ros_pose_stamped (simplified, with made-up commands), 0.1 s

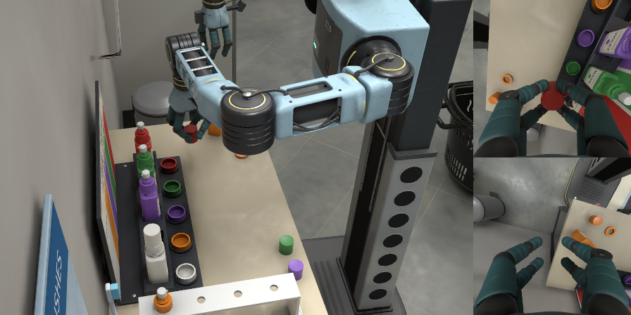R 337 -294 998, 0 0 -100, -32 95 0, 28, tips 19 -22 131, 19 22 131, -19 22 131, -19 -22 131. L 428 18 964, -1 1 -100, 93 36 -1, 9, tips 19 13 130, 19 -12 130, -19 -9 129, -19 9 130. Base. Camera 460 1059 1789, -10 -75 -66, -99 13 0
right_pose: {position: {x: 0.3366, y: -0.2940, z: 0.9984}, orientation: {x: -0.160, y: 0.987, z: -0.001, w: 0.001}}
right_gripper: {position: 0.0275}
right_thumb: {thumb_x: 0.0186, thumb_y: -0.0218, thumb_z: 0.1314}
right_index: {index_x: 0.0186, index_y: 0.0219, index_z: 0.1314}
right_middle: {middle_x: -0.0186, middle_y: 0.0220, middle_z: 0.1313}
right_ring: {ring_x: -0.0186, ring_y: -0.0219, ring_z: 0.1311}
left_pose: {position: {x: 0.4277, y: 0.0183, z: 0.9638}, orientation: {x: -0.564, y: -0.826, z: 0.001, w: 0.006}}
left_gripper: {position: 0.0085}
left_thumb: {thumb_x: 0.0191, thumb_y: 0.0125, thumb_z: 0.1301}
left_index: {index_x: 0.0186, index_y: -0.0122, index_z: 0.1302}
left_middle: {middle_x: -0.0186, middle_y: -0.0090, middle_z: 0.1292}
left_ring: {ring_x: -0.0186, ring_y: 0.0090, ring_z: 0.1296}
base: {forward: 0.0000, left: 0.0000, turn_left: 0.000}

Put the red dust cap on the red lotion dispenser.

right_pose: {position: {x: 0.3367, y: -0.2940, z: 0.9984}, orientation: {x: -0.160, y: 0.987, z: 0.000, w: 0.001}}
right_index: {index_x: 0.0186, index_y: 0.0215, index_z: 0.1316}
right_middle: {middle_x: -0.0186, middle_y: 0.0224, middle_z: 0.1313}
right_ring: {ring_x: -0.0186, ring_y: -0.0225, ring_z: 0.1315}
left_pose: {position: {x: 0.4909, y: -0.0081, z: 0.9912}, orientation: {x: -0.516, y: -0.856, z: -0.002, w: 0.001}}
left_gripper: {position: 0.0000}
left_thumb: {thumb_x: 0.0186, thumb_y: 0.0063, thumb_z: 0.1277}
left_index: {index_x: 0.0186, index_y: -0.0015, index_z: 0.1253}
left_middle: {middle_x: -0.0186, middle_y: -0.0021, middle_z: 0.1263}
left_ring: {ring_x: -0.0186, ring_y: 0.0020, ring_z: 0.1266}
